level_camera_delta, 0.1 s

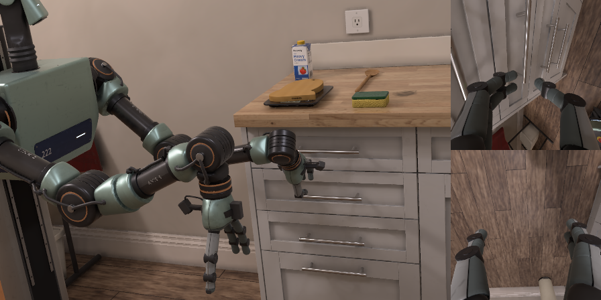R -67 558 1036, 0 100 0, 40 0 92, 126, tips 0 -75 146, 12 74 147, -12 74 147. L 149 636 1603, 27 71 65, -28 70 -65, 28, tips 0 23 145, 12 -22 147, -12 -22 147. Camera 1362, -4 30 95, 99 12 0

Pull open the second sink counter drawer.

R500502500 L500501500500500500499t500500501i500500500m500500500
